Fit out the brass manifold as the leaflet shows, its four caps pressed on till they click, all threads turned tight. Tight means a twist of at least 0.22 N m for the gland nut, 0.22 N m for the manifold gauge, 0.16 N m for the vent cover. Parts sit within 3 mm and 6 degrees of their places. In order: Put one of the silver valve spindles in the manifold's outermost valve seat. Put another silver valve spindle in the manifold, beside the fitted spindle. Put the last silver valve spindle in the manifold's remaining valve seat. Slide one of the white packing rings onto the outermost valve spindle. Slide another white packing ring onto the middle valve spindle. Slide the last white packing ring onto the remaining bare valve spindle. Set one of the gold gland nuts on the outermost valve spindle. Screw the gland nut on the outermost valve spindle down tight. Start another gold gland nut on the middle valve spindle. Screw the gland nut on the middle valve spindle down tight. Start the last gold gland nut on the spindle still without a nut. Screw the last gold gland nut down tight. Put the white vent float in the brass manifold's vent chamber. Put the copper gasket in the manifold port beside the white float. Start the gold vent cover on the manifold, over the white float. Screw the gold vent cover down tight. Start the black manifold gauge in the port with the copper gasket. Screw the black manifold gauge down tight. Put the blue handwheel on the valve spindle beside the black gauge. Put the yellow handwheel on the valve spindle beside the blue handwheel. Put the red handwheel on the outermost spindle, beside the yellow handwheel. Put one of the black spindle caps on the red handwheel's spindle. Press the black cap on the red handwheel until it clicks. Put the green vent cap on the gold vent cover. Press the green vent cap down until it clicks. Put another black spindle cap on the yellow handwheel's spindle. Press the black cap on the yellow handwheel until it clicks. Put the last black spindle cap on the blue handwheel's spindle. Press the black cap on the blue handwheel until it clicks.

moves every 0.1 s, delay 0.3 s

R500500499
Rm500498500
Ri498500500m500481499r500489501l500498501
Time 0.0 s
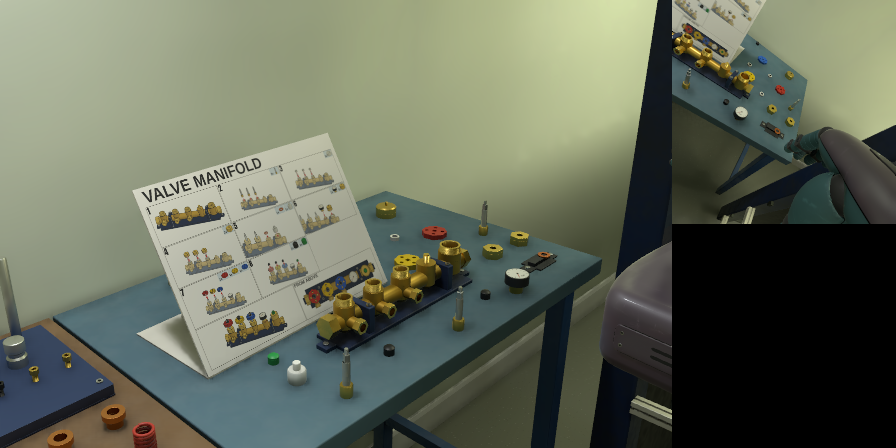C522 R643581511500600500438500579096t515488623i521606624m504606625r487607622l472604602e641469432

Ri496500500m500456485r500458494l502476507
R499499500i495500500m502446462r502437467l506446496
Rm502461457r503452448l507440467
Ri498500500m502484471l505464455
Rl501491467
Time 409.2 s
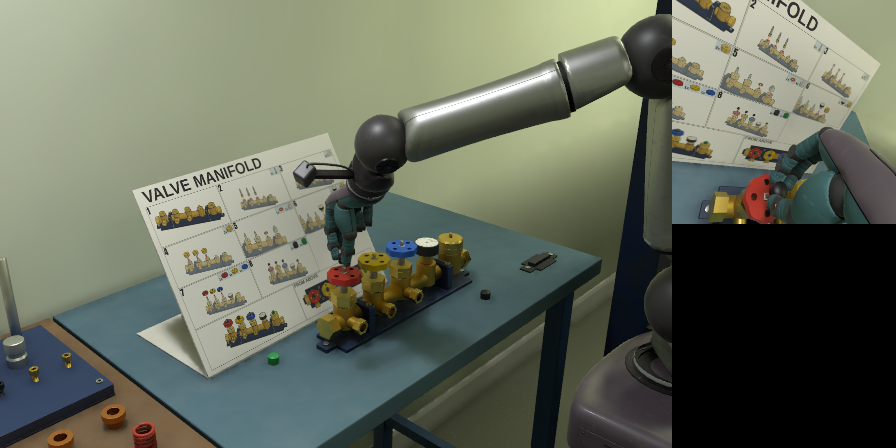C522 R503614510500600500468500595009t516534624i524559626m506560625r490542556l478542551e598533472

R502505498
R502506499
R502506500
R501506500
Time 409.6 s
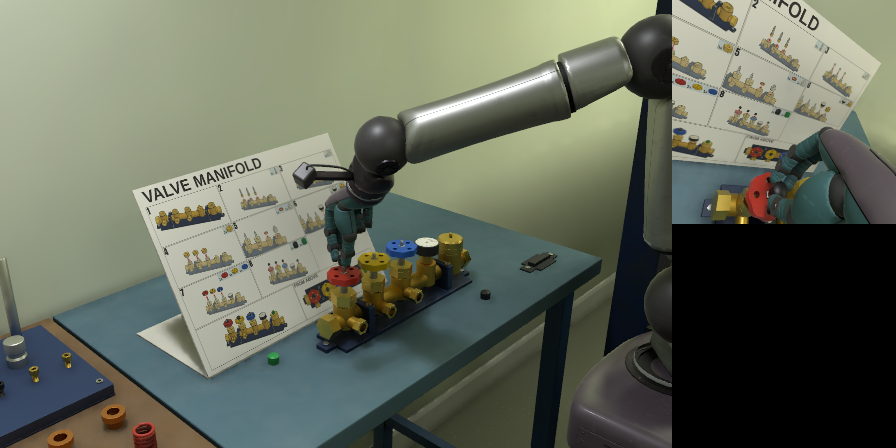C522 R503615509500600500468500595009t516534624i524559626m506560625r490542556l478542551e598533472

R501507500
R501499500
hold
hold
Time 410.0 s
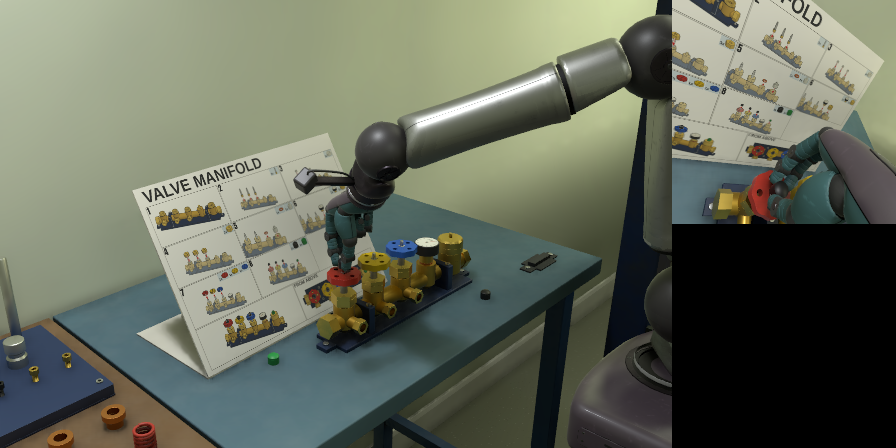C522 R503616509499600500468500595009t515534624i524558626m506559624r490542556l478542551e597533472

hold
hold
hold
R502498500
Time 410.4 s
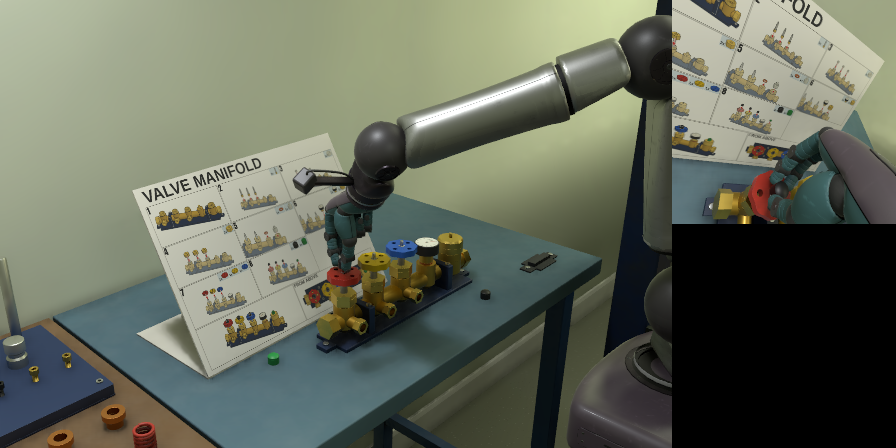C522 R503616509500600500468500595009t515534624i524558626m506559625r490542556l478542551e597533472

R502498501
hold
R502498501
R501499501
R501501500
R501504500
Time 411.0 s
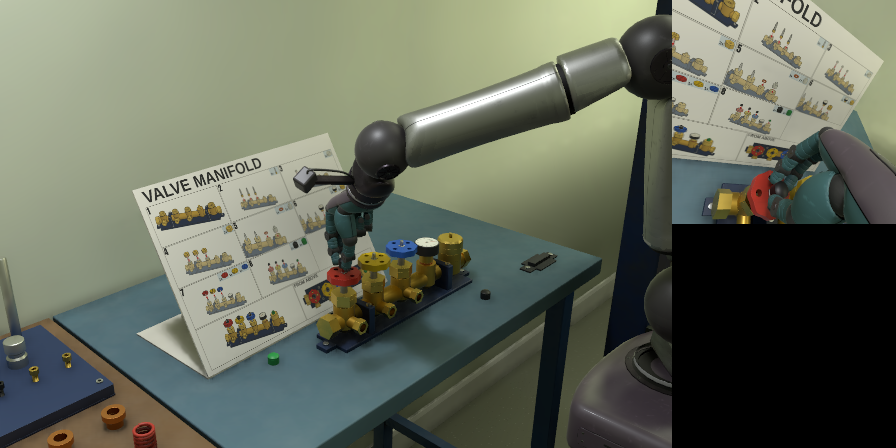C522 R503616509500600500468500595009t515534624i524558626m506559625r490542556l478542551e597533472

R502505500
R502505500
R502505500
R501504500
hold
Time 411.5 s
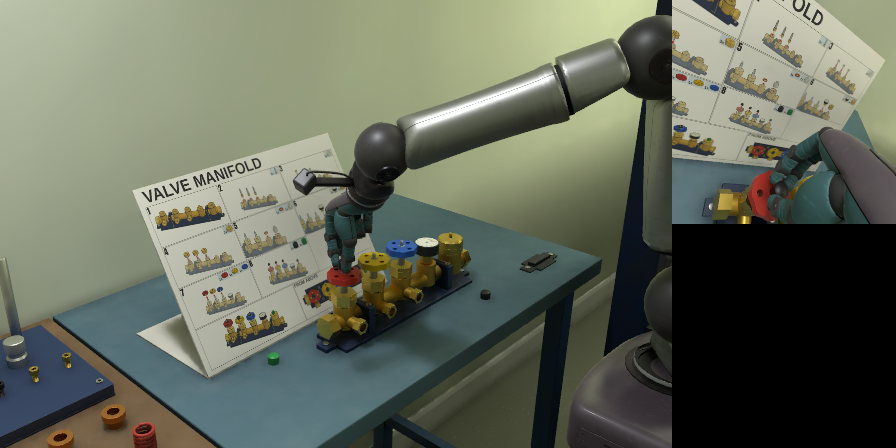C522 R503617509500600500468500595009t515534624i524558626m506559625r490542556l478542551e597533472

R502501500
hold
hold
Rt500508498i499495498m500497499
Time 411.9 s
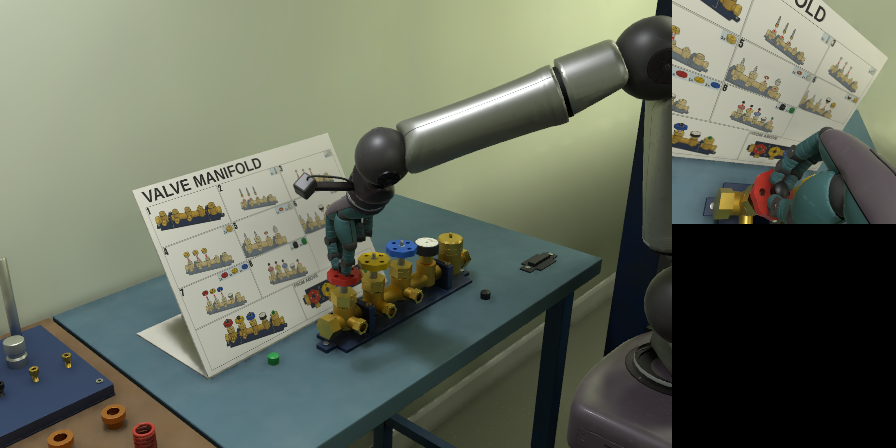C522 R503618509500600500468500595009t515534624i524558626m506559625r490542556l478542551e596533472

Rt500503499i500498499m500499499
Rt500499500i500501500m500501500
R501500500t500497500i500503500m500503500
Rt500495500i500505500m500505500
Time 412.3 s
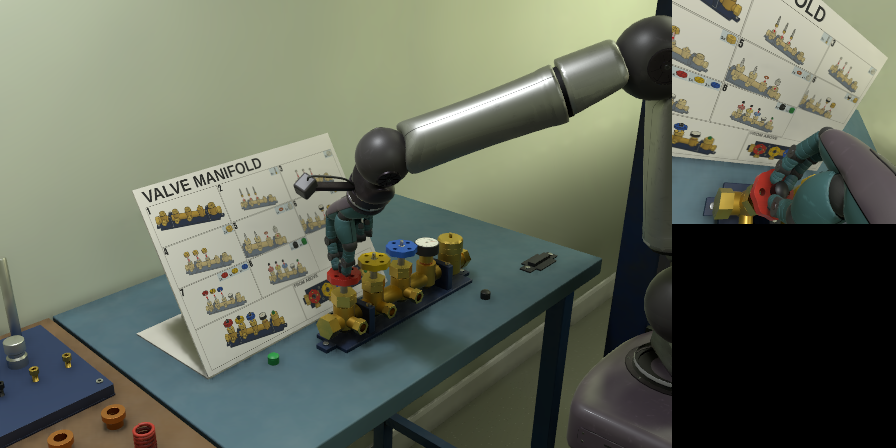C522 R503618509499600500468500595009t515534624i524558626m506559625r490542556l478542551e597533472

Rt500490500i500512500m500510500r500500503l500498504
Rt500490500i500512500m500507501r500499504l500499503
Rt500492500i499510500r500500505l501498506
Rt500498500i500503500r500500504
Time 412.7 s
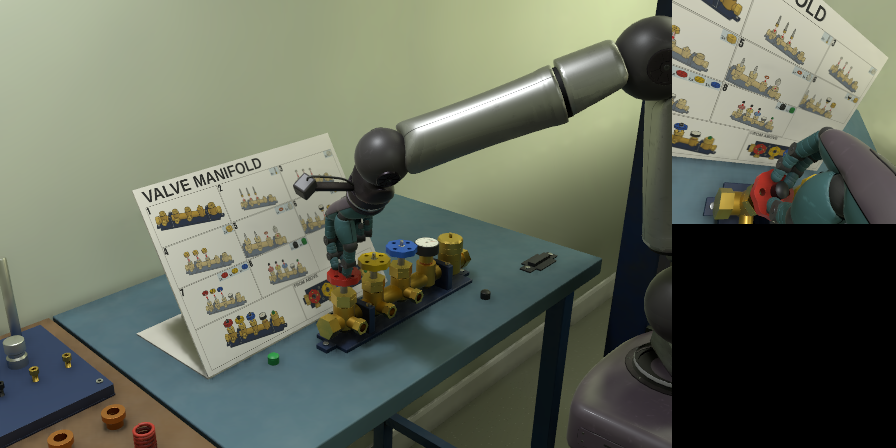C522 R503618509500600500468500595022t515528624i524564625m506566625r490542557l478541552e596533472

R502497500t500502500i500498500r500500503l500500503
R502494500t500506500i500498500m501498500r500498504l500500503
R504488498t500509499i500497500m500496499r500499501l501500500
R506484496t501512498i500495499m500494498r500500497l501501497
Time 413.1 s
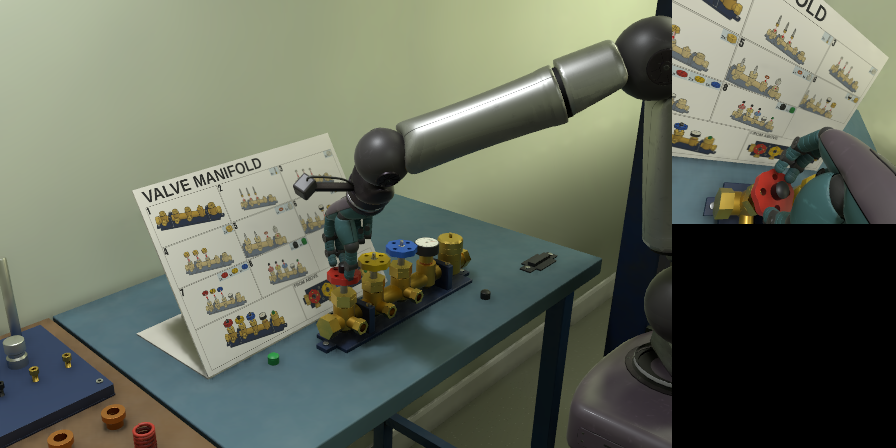C522 R503618509500600500468500595033t515522624i524572625m506570626r490542563l479539557e596533472

R509486491t500497500i500498500m500501500r500500501l500500501
R512492488r500500502l500500502
R511499489m500504501r500500502l500500502
R508503493r500500501l500500501
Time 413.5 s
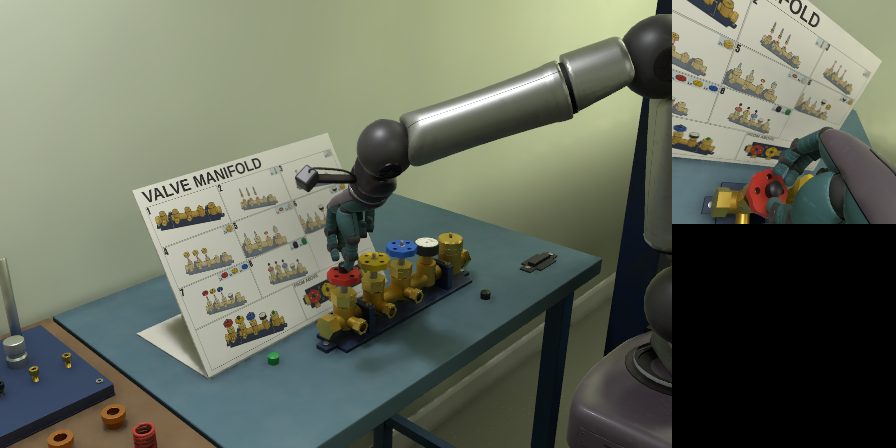C522 R504614508500600500468500595020t516532623i524568625m506565624r490541563l479540557e599532471

R504506497
R502507498
R502510498
R503512497
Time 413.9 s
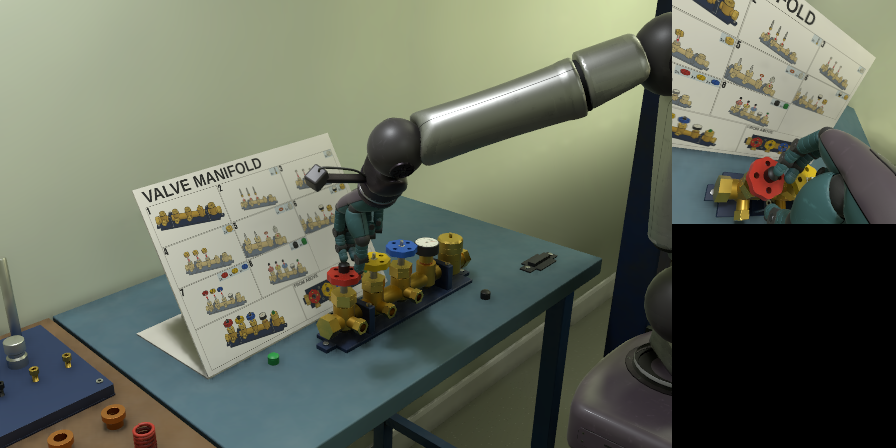C522 R507614505499600500468500595029t515524624i523569625m506569625r490540565l478539560e602532471

hold
R503511498
hold
hold
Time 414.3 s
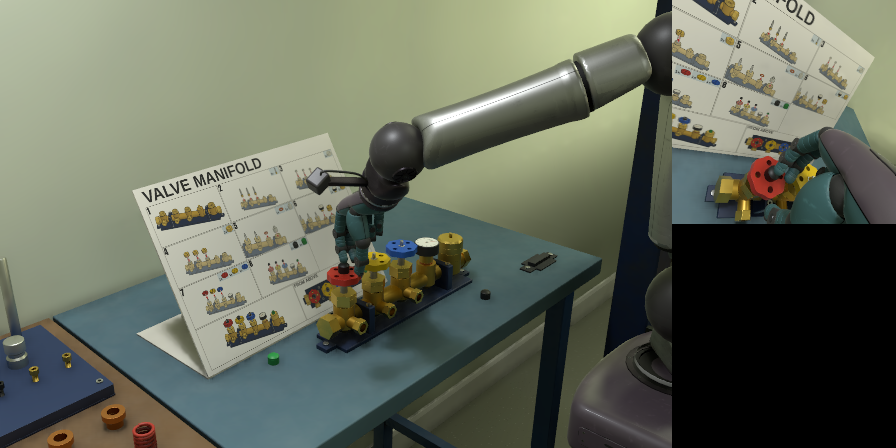C522 R507615505498600501468498595030t515524624i524570625m506569625r490540566l478539560e602532471

R502500499
R502490499i500498501
R502480499
R501472500
R496475498500503499500
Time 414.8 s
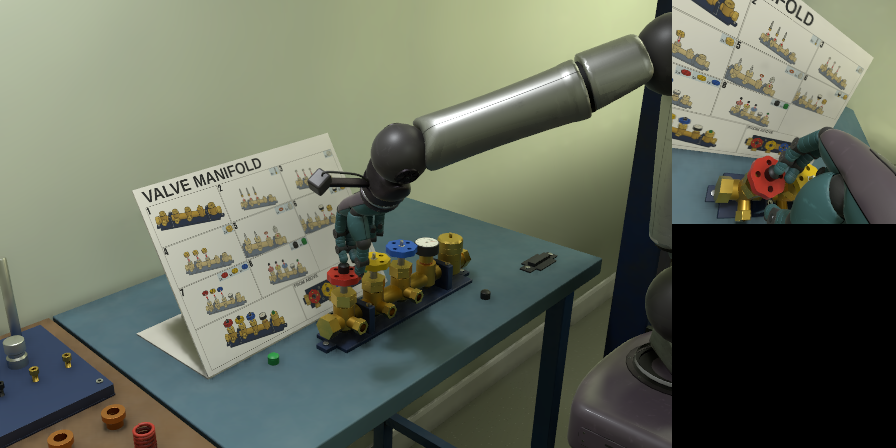C522 R507614504498600501468498595030t515524624i524571626m506569625r490540566l478539560e602532471

R490483496500507499500i500501499
R482496492500512500500
R476506489500516500500
R469517487500521500500
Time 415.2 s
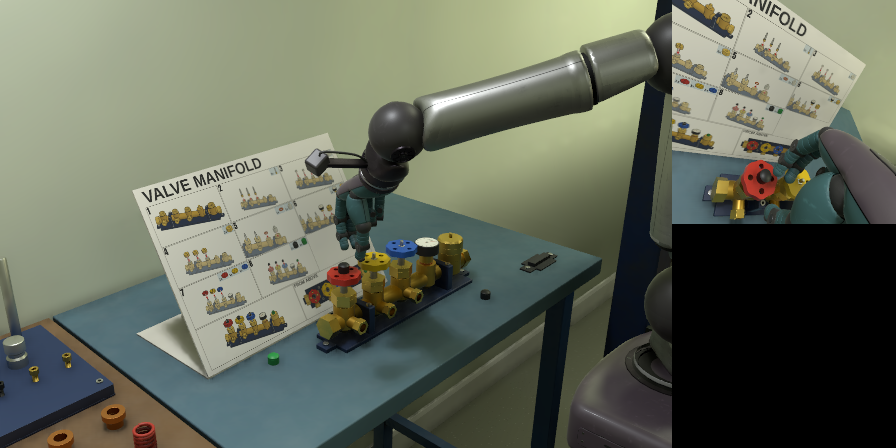C522 R507607504499600500469500595029t515524624i524568626m506569625r490540566l478539560e604532471

R464526485501525500500
R462536486501529500500
R463544487500531500500
R467548489500532500500
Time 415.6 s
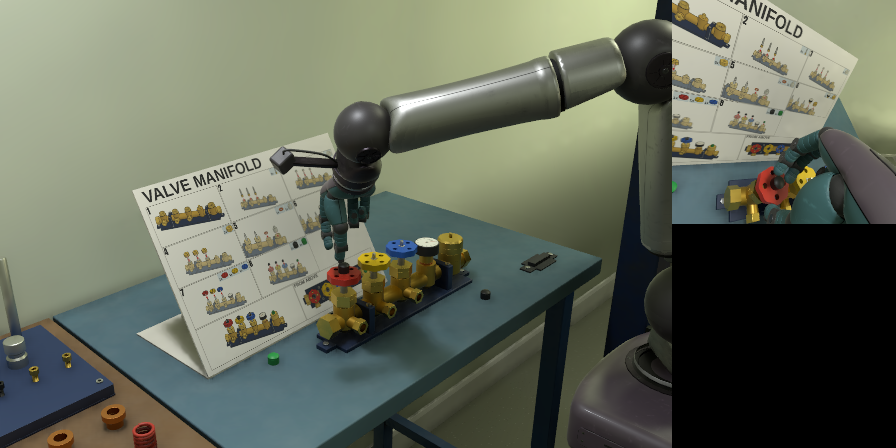C522 R497609500500600500490500599030t515524624i524569625m506569625r490540566l478539560e586537469

R471549491500532501500
R476545493500529501500
R480540495499525501500
R485532497499519501500
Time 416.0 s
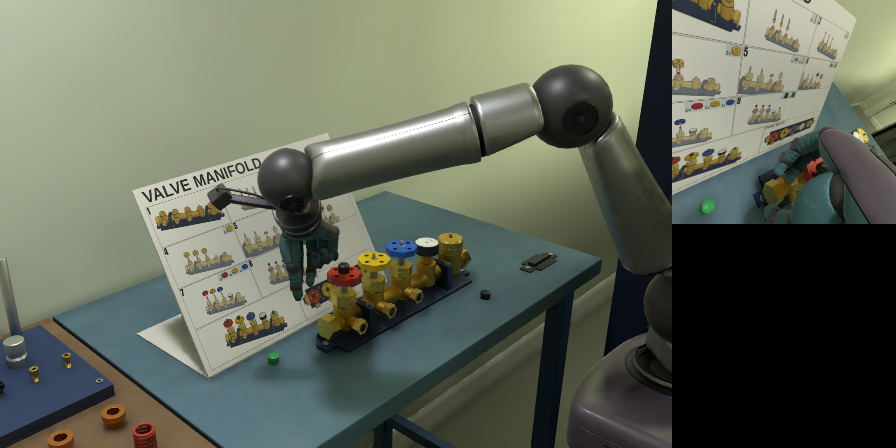C522 R485622496501600501522499597030t515524624i524569625m506569625r490540566l478539560e567548466

R490524497499514501500
R495514498500508500500
R498506499500504500500
hold
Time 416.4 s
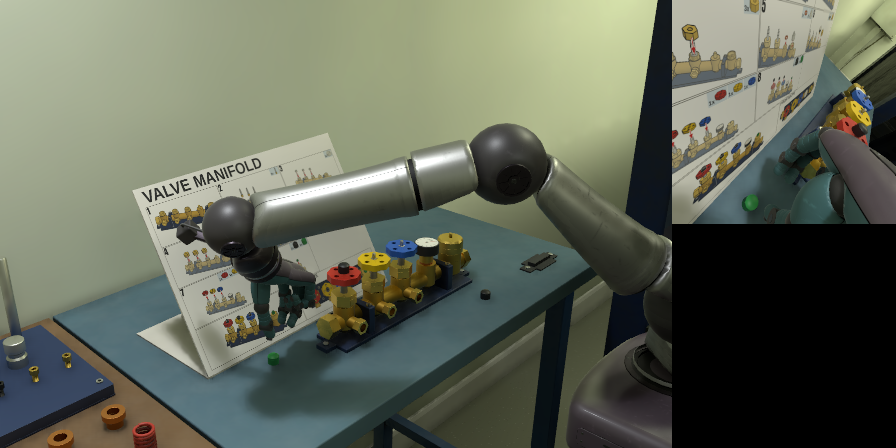C522 R477637494500600500552499585030t515524624i524569625m506569625r490540566l478539560e551565465

hold
R502499500
R502500500
R502507500
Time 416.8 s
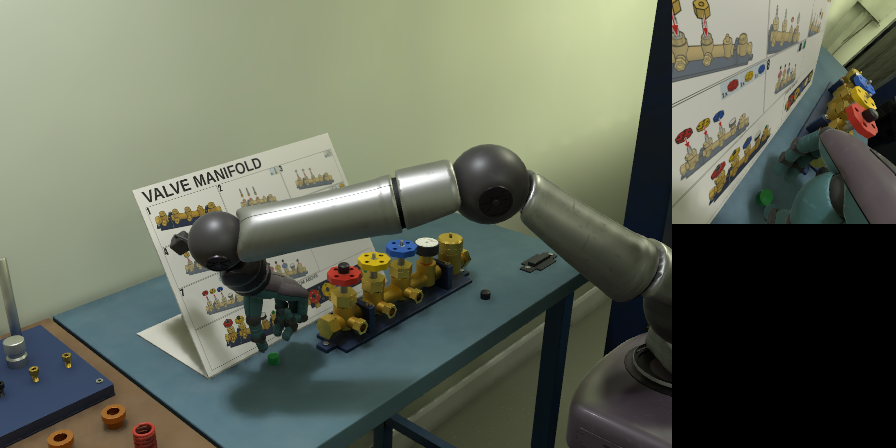C522 R475641493500600500558500581030t515524624i524569625m506569625r490540566l478539560e548570465

R502515500
R502520500
R501518500
R502511500
hold
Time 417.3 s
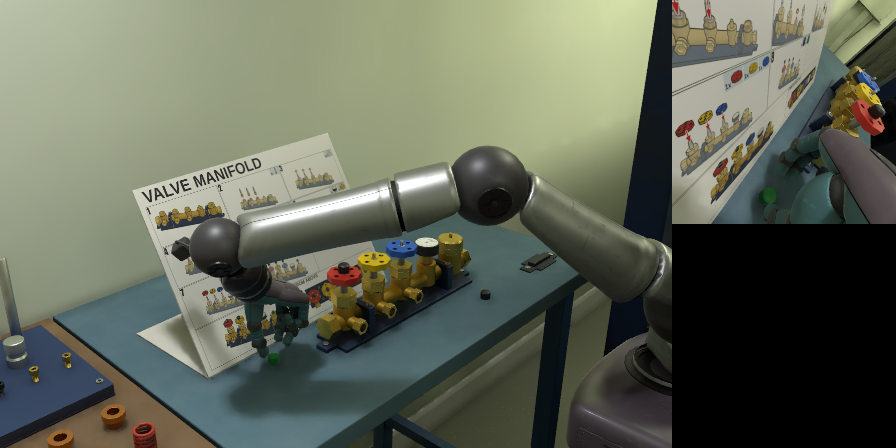C522 R475645493500600500558500581030t515524624i524569625m506569625r490540566l478539560e547571465

hold
R501499500
hold
Rt500504500i500496500m500495500
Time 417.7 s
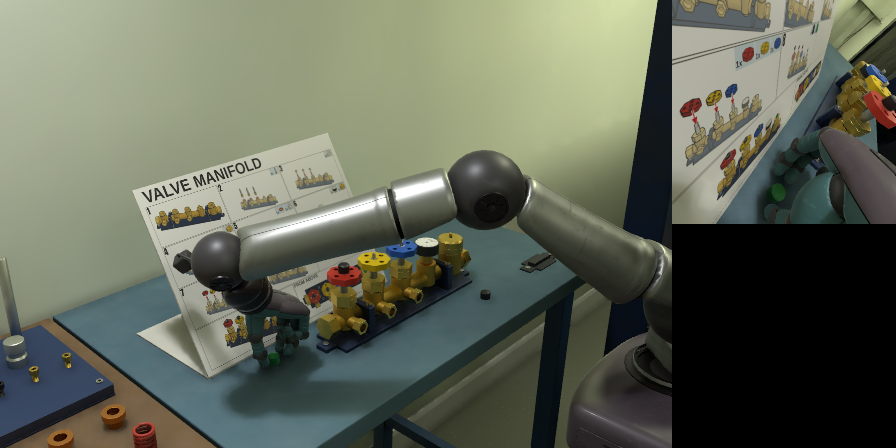C522 R475648493500600500558500581030t515524624i524569625m506569625r490540566l478539560e547572465

hold
Rt500504500i500496500m500495500
Rt500503500i500496500m500495500
Rt500503500i500496500m500495500
Rt500503500i500496500m500495500
Rt500503500i500496500m500495500
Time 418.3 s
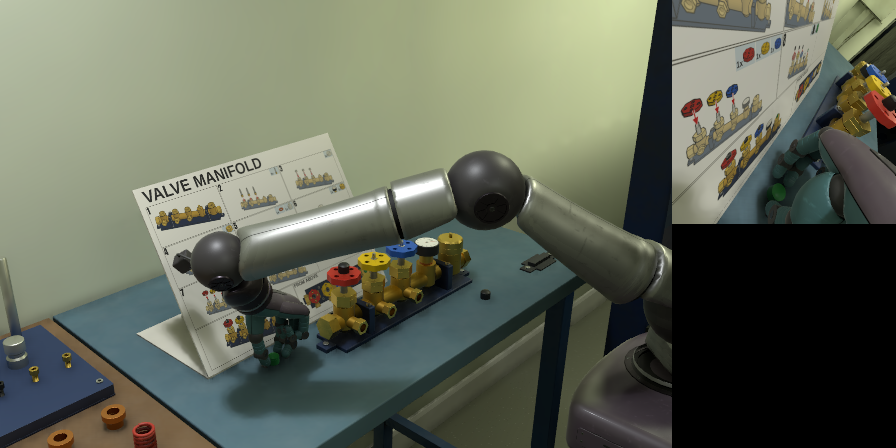C522 R475648493500600500558500581021t515528624i524565625m506564625r490540566l478539560e547572465

Rt500504500i500496500m500495500
Rt500499500i500496500m500500499
Ri500495500m500501499
Rt500505499i500499500m500496499
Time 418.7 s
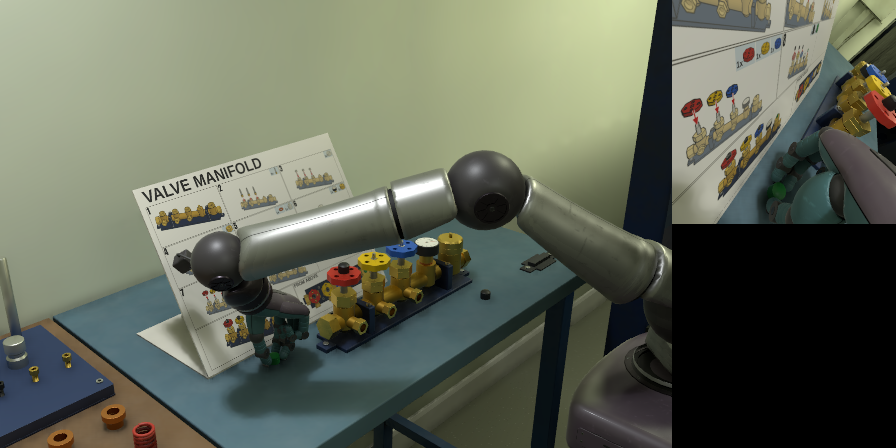C522 R475648493500600500558500581013t515531624i524560625m506558626r490540566l478539560e547572465

Rt501511497i499499499m500494498r500500498l501500498
R502498500t500508498i499501499m500496499r500500497
R502492500t500508498i499499499r500500497l501500497
R502484501i499497499m500495498r500500497
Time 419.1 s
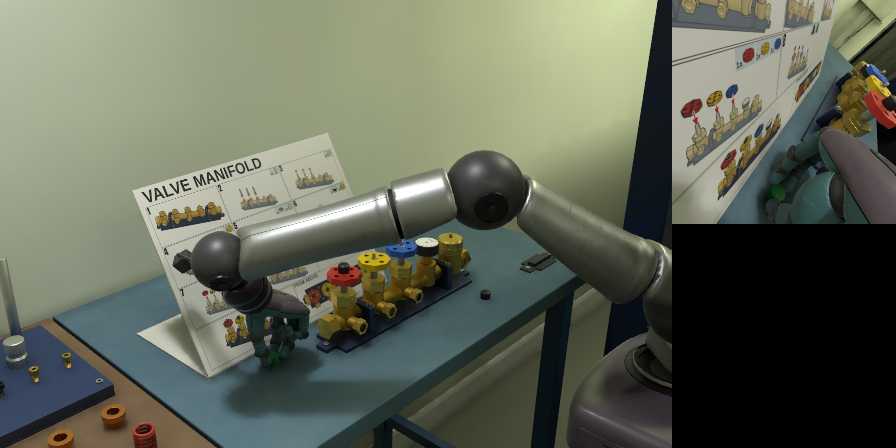C522 R475648493500600500558500581012t515530624i524558626m506557626r490540566l478539560e547572465

R502473504500499500500t500508498r500500497l500500498
R504465509500497499500i500496499r500500497l500500498
R508458519500494497500r500500497l500501498
R512454528500491496500l501501498
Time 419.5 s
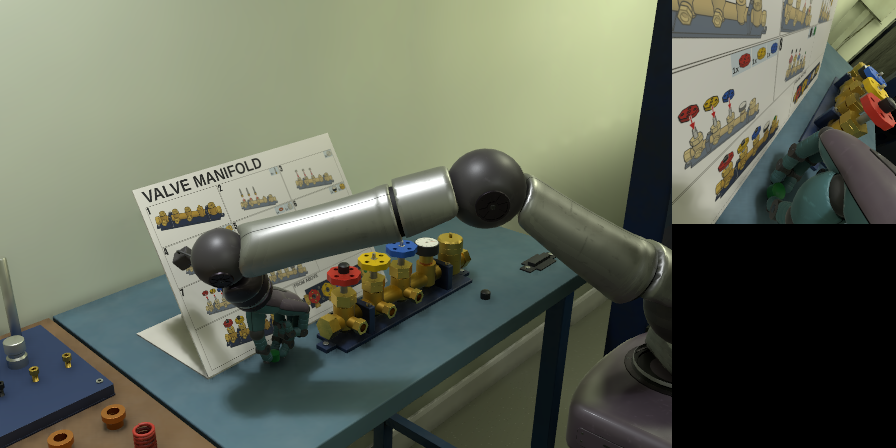C522 R476645493500600500558500581011t516532624i523559625m506557626r490540562l479539556e548570465

R518454538501488497500i499497499m499494497r500501498l500501498
R524456543501485498500
R532462545501483500500
R539468546500482501500t500509498r499501499l500501499
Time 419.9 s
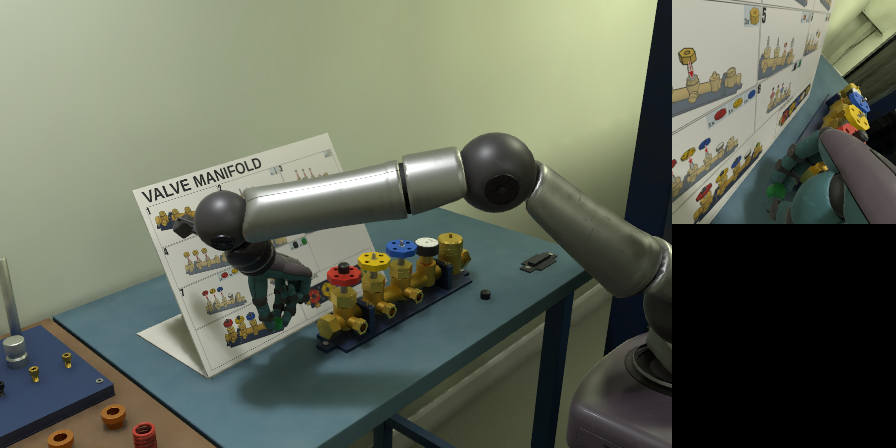C522 R478631500504600500552498586011t516532624i524558625m507557626r490540559l479540553e553563468

R546475544500482502500t500510498
R550480543500482502500t500511497i499496498m500494497r500501499l500501499e559459514
R554485540499482502500m500493497r500501499
R556488538499482502500l500500499
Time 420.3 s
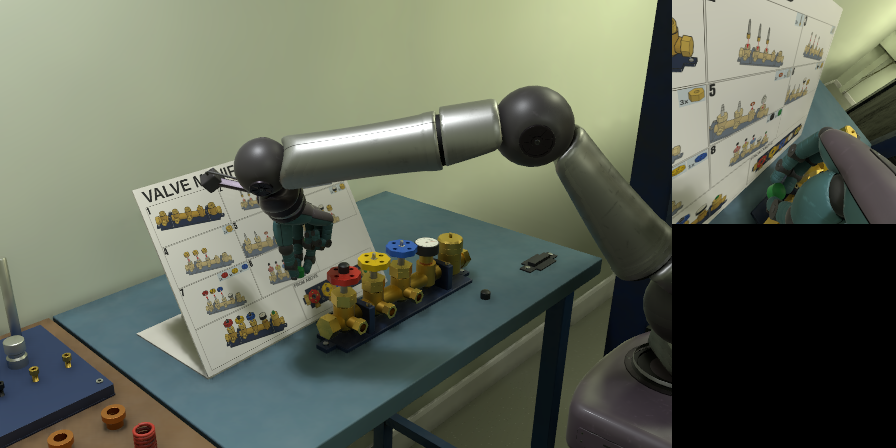C522 R489618516503600501533498594010t516532624i523558625m506557625r490542557l478541552e569547472

R557491537499483502500
R558492536500484501500
R558494536500484500500
R558496536500484500500
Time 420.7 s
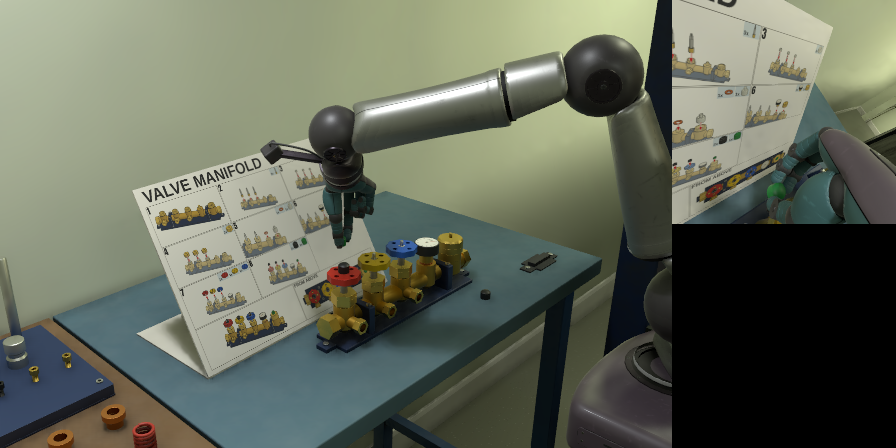C522 R507613530501600501512499599010t516532624i523558625m506557625r490543556l478542551e590535476

R558499536500484500500
R559502535500485500500
R557506533500486500500
R553509530500487500500
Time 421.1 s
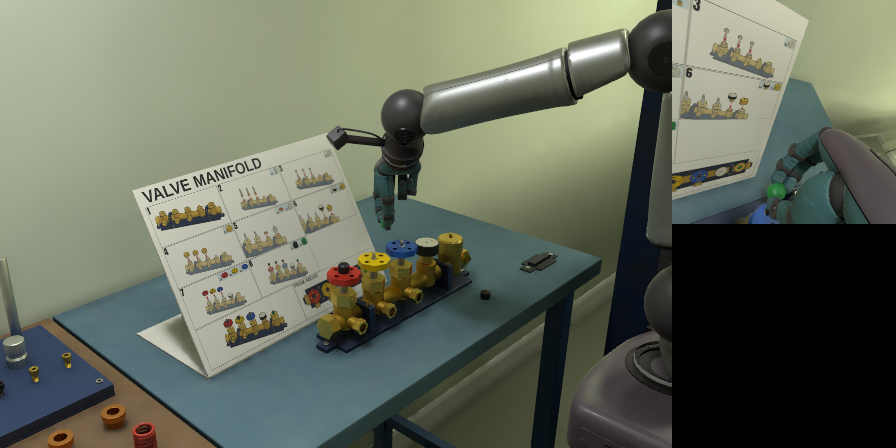C522 R527612543500600500492500600010t516532624i523558625m506557625r490543556l478542551e608531475

R544513525500489500500
R535516520500491500500
R522519512
R512519507
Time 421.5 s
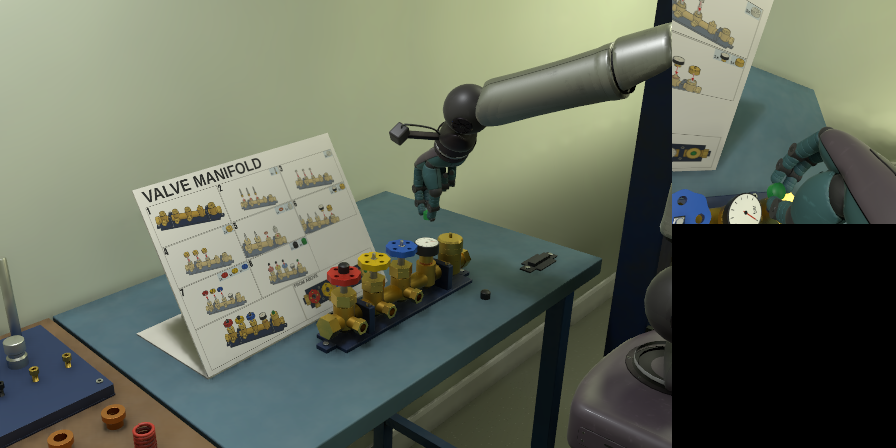C522 R546614554500600500475500597010t516532624i523558625m506557625r490543556l478542551e617530473

R505514502
hold
hold
hold
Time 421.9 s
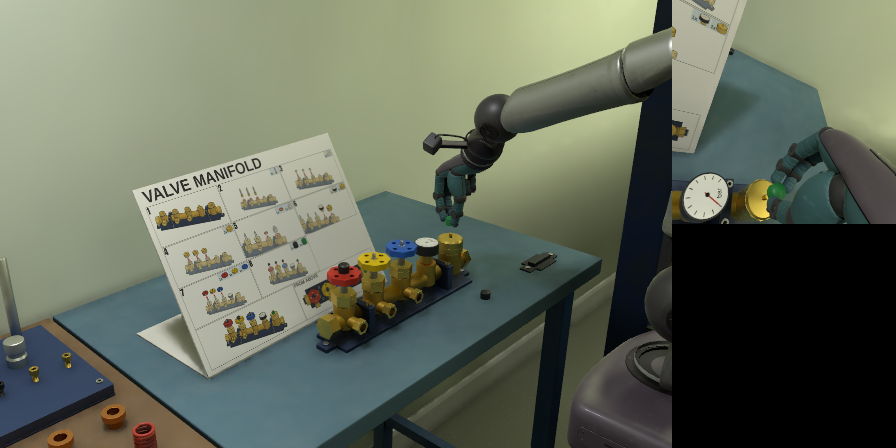C522 R553620559500600500469500595010t516532624i523558625m506557625r490543556l478542551e617530474

R501499500500499501500
hold
R501500499
hold
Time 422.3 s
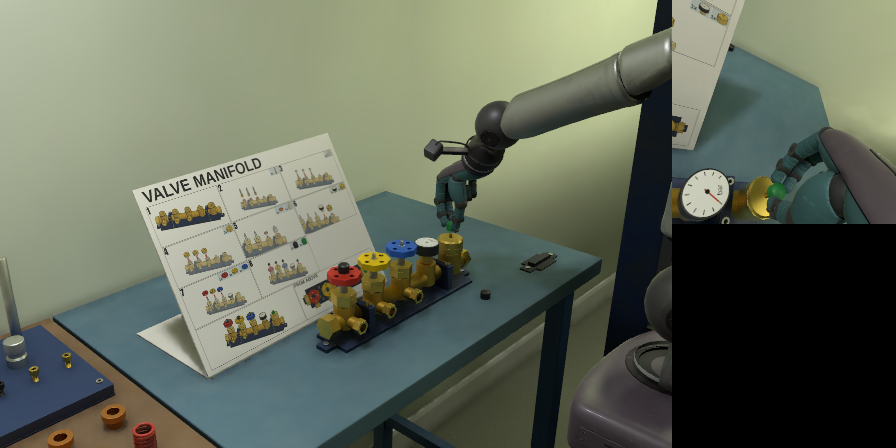C522 R553621559500600500469500595010t516532624i523558625m506557625r490543556l478542551e616530474

R500502498
R500504499
R500506499
R501506499
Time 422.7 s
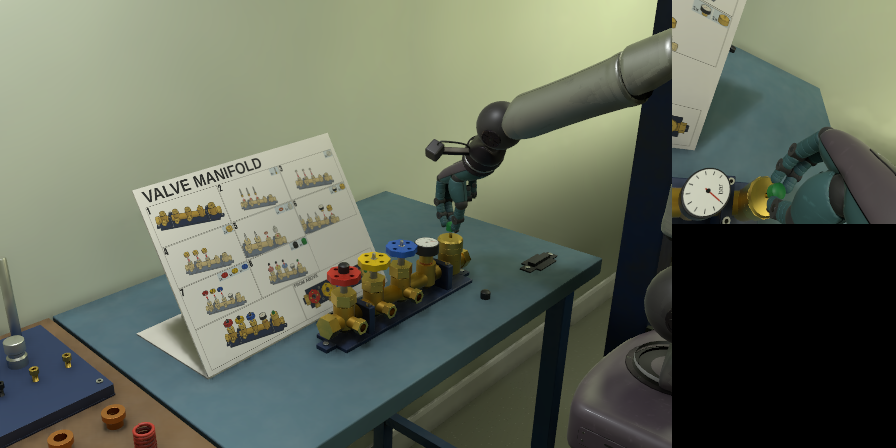C522 R553622559500600500468500595010t516532624i523558625m506557625r490543556l478542551e617530473

R501506500
R501506500
R501505500t499511497i500497500
R501503500
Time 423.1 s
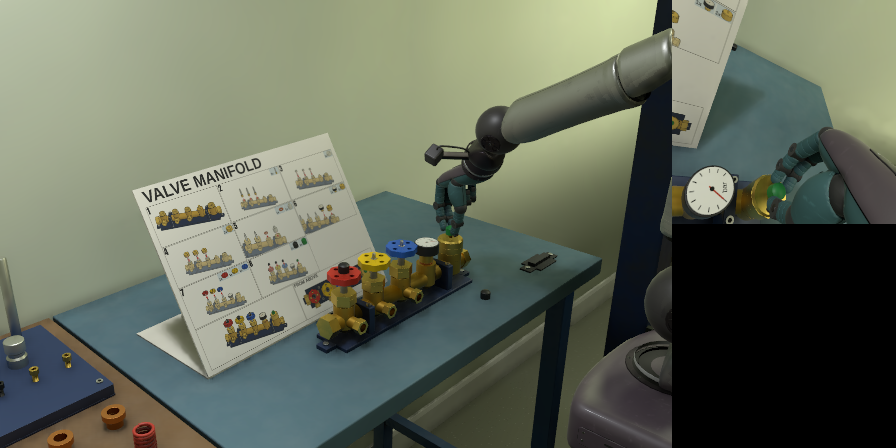C522 R553624558500600500468500595010t516532624i523558625m506557625r490543556l478542551e616530474

hold
hold
Rt500506498i500498499m500496498
R501500500t501500500i500501500m500499500
R501498500t500498500i500503500m500502500
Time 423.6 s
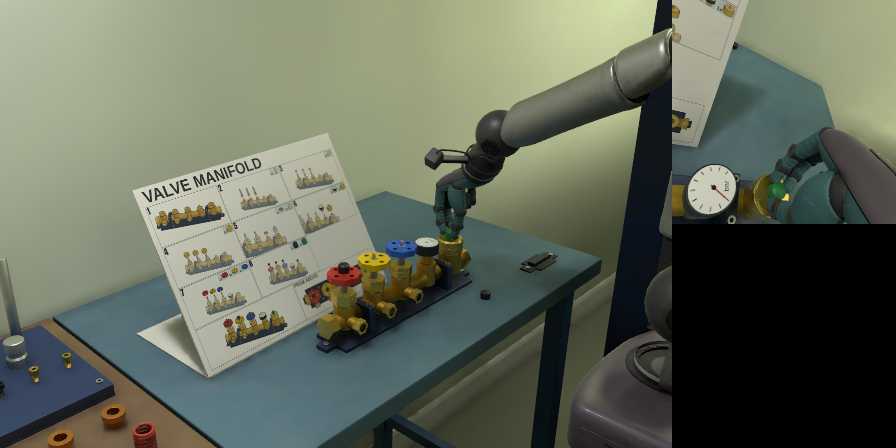C522 R553625558500600500468500595010t515532624i524558625m506557625r490543556l478542551e615530474

R501495499t500496500i500505500m500504500
R503491497t499491500i500509500m500512500r500499502l500499501
R505488494t499493500m500511500r500499504l501497503
R509490490t500497500m500507500l500499504
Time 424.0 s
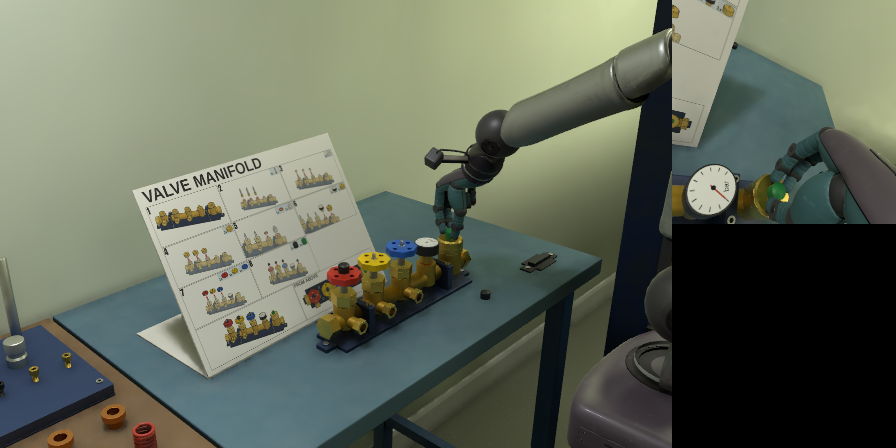C522 R553625558500600500468500595014t516530625i524560625m506558625r490543556l478542551e615530474

R511494487r500499506l501499503
R511499489t500501500l500501504
R507502493r500499505
R504505496r500500502l500500503
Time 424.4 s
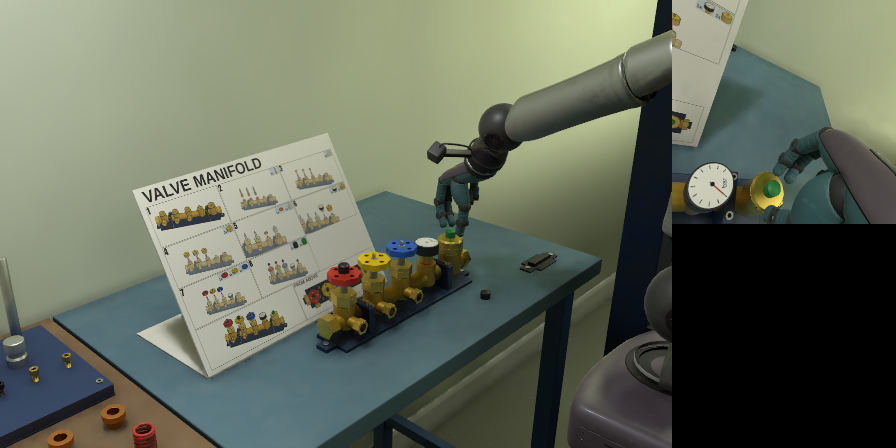C522 R554622557500600500468500595030t515523624i524568625m506569625r490542560l478539554e618530472

R502508497r500500502
R502511497
R502513497
hold
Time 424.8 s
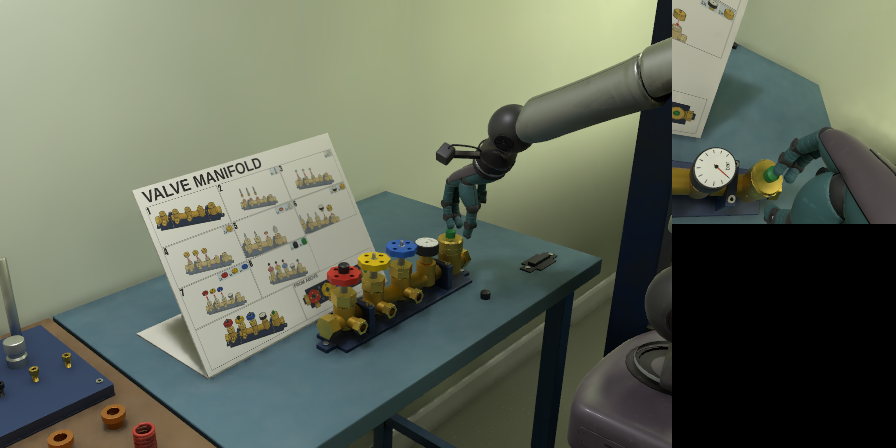C522 R557622554499600500468499595030t515524624i524569625m506569625r490540565l478540558e622530470

Ri500499501l501499501
hold
hold
R502505497i500499501
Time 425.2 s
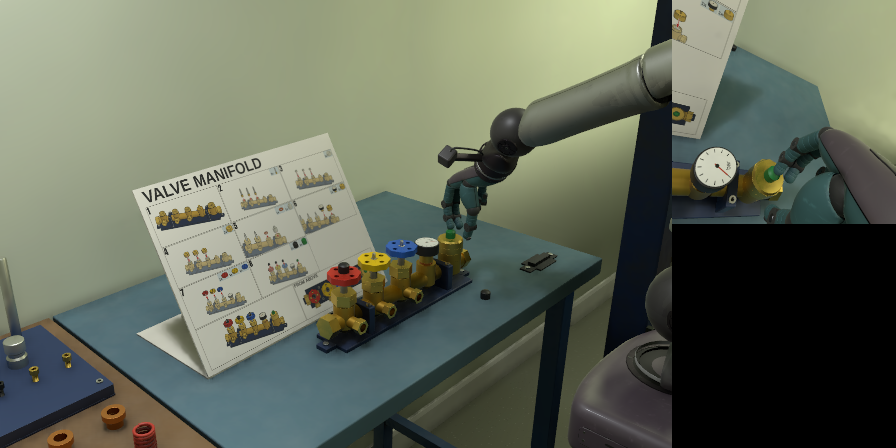C522 R557622554498600502468497595030t515524624i524570625m506569625r490540566l478540559e622530470

R502498497
R502490498
R501483499
R501479500
